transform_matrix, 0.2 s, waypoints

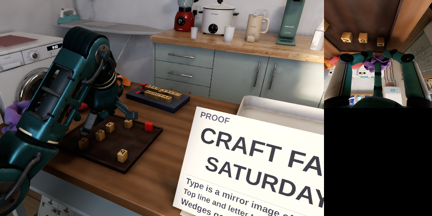R 371 49 85, -3 52 -85, -90 36 26, 31, tips 0 -24 152, 21 12 152, -21 12 152. Base. Camera 1 -355 406, 79 39 -47, 45 -89 2
matrix: -0.441 -0.897 -0.031 0.371 -0.772 0.362 0.523 0.049 -0.458 0.255 -0.852 0.085; gripper: 0.031; thumb: 0.000 -0.024 0.152; index: 0.021 0.012 0.152; middle: -0.021 0.012 0.152
base: 0.000 0.000 0.000

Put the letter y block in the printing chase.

matrix: -0.440 -0.897 -0.046 0.363 -0.773 0.353 0.528 0.048 -0.457 0.268 -0.848 0.080; gripper: 0.032; index: 0.020 0.011 0.152; middle: -0.021 0.012 0.153
